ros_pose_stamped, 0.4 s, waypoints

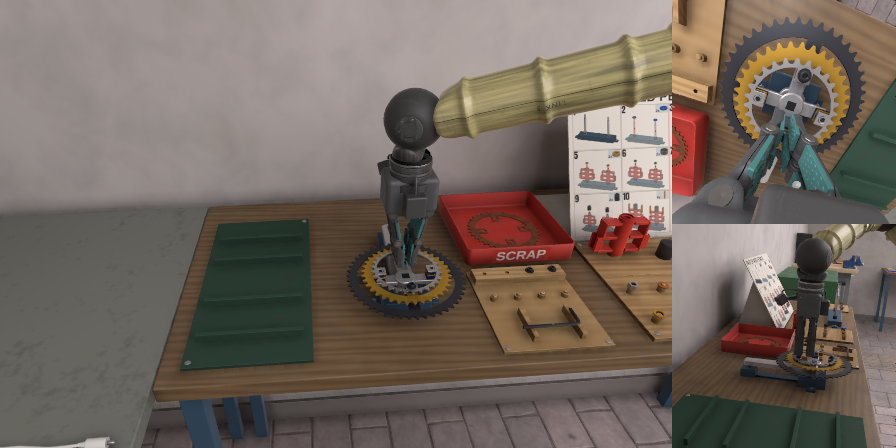R 703 -33 92, 0 0 -100, 15 99 0, 8. Camera 119 229 558, 81 -20 -55, -25 -97 -2
pose: {position: {x: 0.7033, y: -0.0332, z: 0.0920}, orientation: {x: 0.076, y: 0.997, z: 0.001, w: 0.001}}
gripper: {position: 0.0076}

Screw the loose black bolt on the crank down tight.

pose: {position: {x: 0.7043, y: -0.0315, z: 0.0907}, orientation: {x: 0.143, y: 0.990, z: 0.002, w: 0.002}}
gripper: {position: 0.0000}
